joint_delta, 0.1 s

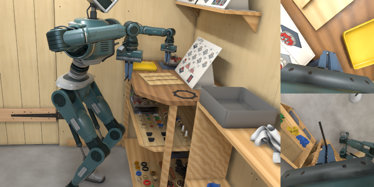R joints 129 73 -113 112 -75 100 -60, 382 -356 1027, 0 0 -100, -99 -13 0, 4. L joints 67 85 -65 97 -91 93 88, 391 494 916, 0 0 -100, -97 24 0, 8. Torso joints 345. Base. Camera 758 -1472 1388, -25 90 -35, 95 30 7

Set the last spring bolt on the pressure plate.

R500500500500500500500497 L510501521443499529677492 B500500500
